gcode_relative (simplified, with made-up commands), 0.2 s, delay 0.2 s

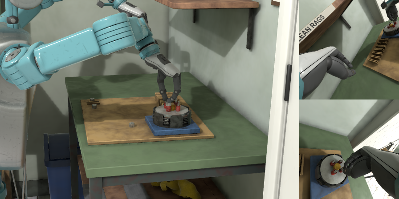R 546 -310 118, 0 1 -100, 46 -89 -1, 5, tips 15 37 124, 24 57 125, 6 58 125. L 641 114 235, 13 -12 -98, -73 66 -18, 1, tips 16 -35 124, 16 -59 125, 7 -43 74. Base. Camera -153 -1614 561, 42 86 -29, 90 -44 1

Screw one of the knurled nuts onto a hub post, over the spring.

T1 G91 G1 X-0.4 Y-0.6 Z-0.1 A-0.1 B0.0 C23.8 S0.0
T1 M100 (thumb) -0.9 -8.1 2.8
T1 M100 (index) -0.1 2.7 1.1
T1 M100 (middle) 0.1 2.7 1.5
T2 G91 G1 X0.0 Y0.0 Z0.0 A0.0 B0.0 C0.0 S1.4
